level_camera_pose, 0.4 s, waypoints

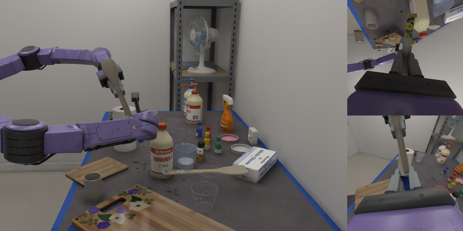R -142 352 1081, -29 18 94, 89 -30 34, 23. L -206 279 1177, 46 53 -71, 89 -31 34, 19. Camera 1391, 0 30 95, 100 -1 0
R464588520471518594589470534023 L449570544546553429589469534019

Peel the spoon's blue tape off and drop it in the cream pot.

R466583513482529594594478525013 L449570544546553429587456523000
